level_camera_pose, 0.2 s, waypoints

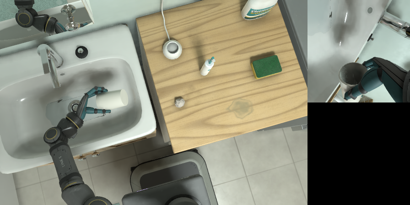R -181 1161 166, 93 31 18, -19 -2 98, 61, tips 12 1 106, 18 77 107, 4 73 106. Camera 2039, -1 99 14, 100 1 0
R455790291593531518481498598061t500500500i500500500m500500500

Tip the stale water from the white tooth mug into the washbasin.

R455790291593531518481498598046t499527500i499485501m500488498
